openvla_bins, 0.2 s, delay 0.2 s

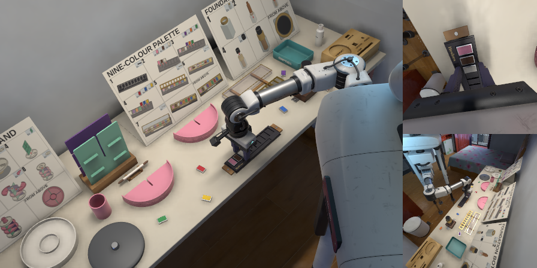R 134 62 1394, 16 60 78, -68 -51 53, 39. Base. Camera 1909, -11 -65 -75

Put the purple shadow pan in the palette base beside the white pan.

128 122 123 128 129 129 90 128 128 128
